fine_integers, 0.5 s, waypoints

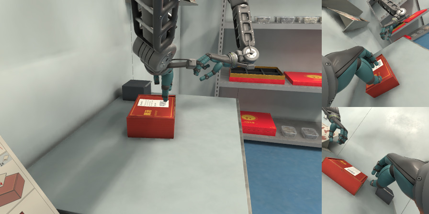R 31 -190 1013, 64 30 -71, 64 29 71, 17, tips 15 31 125, 24 62 125, 6 63 126, -10 40 66. L 99 127 1032, 6 -34 -94, -15 93 -34, 36, tips 16 -21 124, 24 -72 125, 6 -72 125, -10 -40 66. Base. Camera -63 823 1254, 23 -91 -35, -97 -25 0
3058,-18994,101345,13925,21649,9044,1734,1546,3051,12479,2376,6245,12488,591,6326,12566,-989,4018,6562,9898,12701,103230,-2465,30504,-5389,3622,1563,-2100,12413,2368,-7218,12545,616,-7226,12533,-970,-3993,6573,0,0,0

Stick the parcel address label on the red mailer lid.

done
